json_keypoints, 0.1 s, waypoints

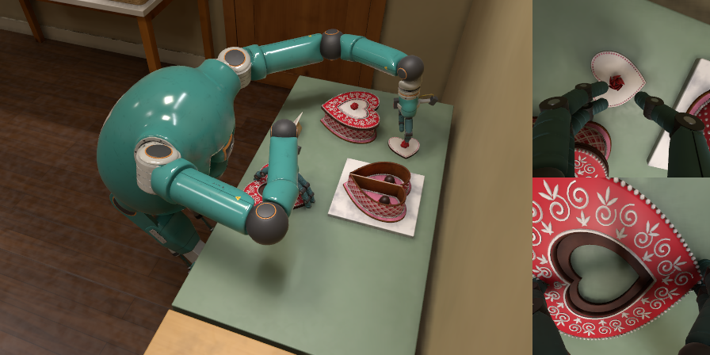R 348 -16 807, -1 0 -100, 98 -18 -1, 126, tips 0 -92 134, 12 90 136, -12 90 136. L 647 296 872, 14 3 -99, 26 -97 1, 31, tips 0 25 145, 12 -24 147, -12 -24 146. Base. Camera 646 -878 1838, -26 64 -73, 93 36 -2
{"right": {"points": [348.6, -16.0, 927.0, 275.9, -2.5, 807.6, 419.6, -28.5, 806.4], "thumb": [0.0, -91.8, 133.9], "index": [11.5, 90.3, 135.6], "middle": [-11.5, 89.7, 135.9]}, "left": {"points": [629.5, 292.1, 990.8, 653.2, 271.2, 872.3, 640.0, 320.8, 872.0], "thumb": [0.0, 24.9, 145.2], "index": [11.5, -23.6, 146.7], "middle": [-11.5, -23.6, 146.3]}, "base": [0.0, 0.0, 0.000]}

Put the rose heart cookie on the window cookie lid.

{"right": {"points": [356.1, -13.9, 989.7, 283.3, -0.5, 870.4, 426.9, -26.4, 869.0], "thumb": [0.0, -81.2, 139.8], "index": [11.5, 81.4, 140.4], "middle": [-11.5, 81.9, 140.3]}, "left": {"points": [629.6, 292.1, 990.7, 653.3, 270.9, 872.2, 640.0, 321.1, 871.9], "thumb": [0.0, 24.4, 146.1], "index": [11.5, -23.5, 146.7], "middle": [-11.5, -23.2, 147.2]}, "base": [-0.4, -0.1, 0.000]}
